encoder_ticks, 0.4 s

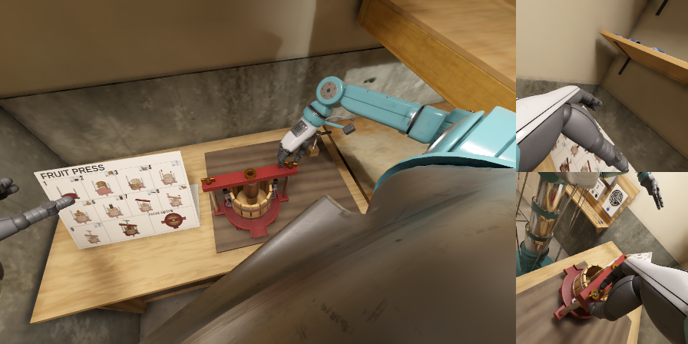R joints -2 62 -8 95 98 -72 -78, 328 -386 266, -1 0 -100, 21 98 0, 18, tips 15 27 124, 14 77 125, 7 44 74. L joints -4 -3 -6 142 10 -63 69, 433 120 489, 55 -77 -32, -81 -59 1, 96, tips 15 12 123, 21 -106 124, 4 -106 125. Torso joints 555. Base. Head -39 55. Camera 71 -46 801, 44 -36 -82, -63 -77 0
2026,2757,1955,3128,3159,1228,1165,18,15,27,124,14,77,125,7,44,74,2000,2017,1980,3661,2160,1328,2828,96,15,12,123,21,-106,124,4,-106,125,555,0,0,2048,1601,2675

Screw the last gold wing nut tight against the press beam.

1937,2784,1994,3190,3147,1341,1284,10,15,30,124,15,72,125,7,44,75,1999,2017,1980,3661,2160,1329,2828,96,15,12,123,21,-106,124,4,-106,125,555,0,0,2048,1602,2674
